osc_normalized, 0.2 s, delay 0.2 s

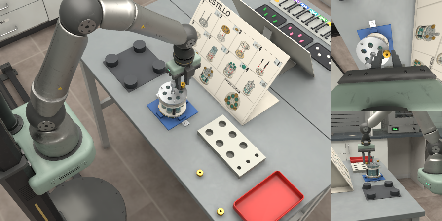R 492 -102 969, 0 0 -100, 100 -7 0, 26. Base. Camera -67 -767 2004, 35 47 -81, 81 -59 0

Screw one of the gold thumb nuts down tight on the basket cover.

[0.000, 0.000, 0.000, 0.000, 0.000, -0.549, 0.73, 0.000, 0.000, 0.000]
